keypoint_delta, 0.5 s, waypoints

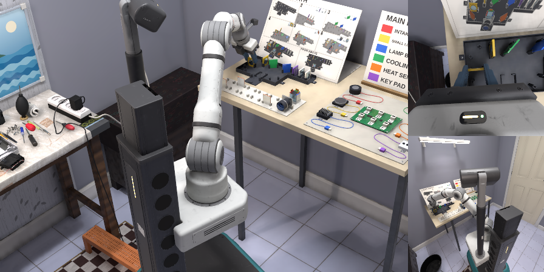R 129 1127 2171, 29 90 31, 73 0 -68, 35. Base. Camera 1968, -4 57 82, 100 7 0

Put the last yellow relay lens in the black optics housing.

R500501500489499510512499489 B500500500
